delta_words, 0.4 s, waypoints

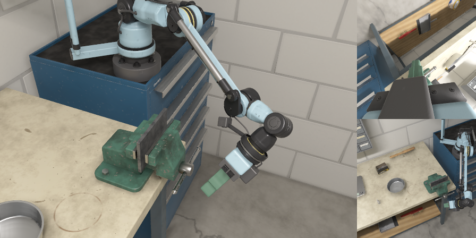R 86 606 523, -63 76 -15, -40 -48 -78, 0. Camera 639, 2 61 79, 100 -3 0

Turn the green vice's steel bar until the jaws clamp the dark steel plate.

R left 22 down 27 away 1 ccw 2 tipleft 3
